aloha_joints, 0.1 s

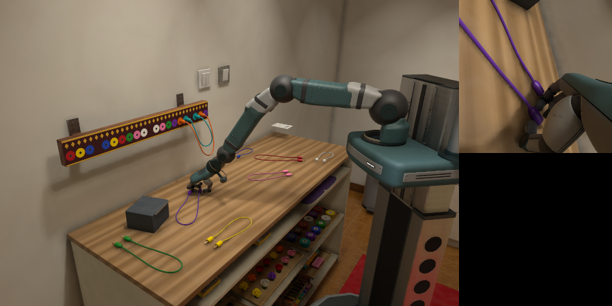R joints 31 78 70 -9 -28, 646 -357 798, -4 -31 -95, 99 -16 1, 10, tips 18 29 107, 18 65 108, 6 43 74. Torso joints 757. Base. Camera 710 968 1506, -13 -92 -37, -99 15 0
[0.543, 1.354, 1.224, -0.153, -0.488, 0.11, 0.018, 0.029, 0.107, 0.018, 0.065, 0.108, 0.006, 0.043, 0.074, 0.757, 0.000, 0.000, 0.000]

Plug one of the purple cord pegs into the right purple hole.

[0.543, 1.354, 1.223, -0.152, -0.488, 0.09, 0.018, 0.031, 0.107, 0.018, 0.063, 0.108, 0.006, 0.043, 0.074, 0.757, 0.000, 0.000, 0.000]
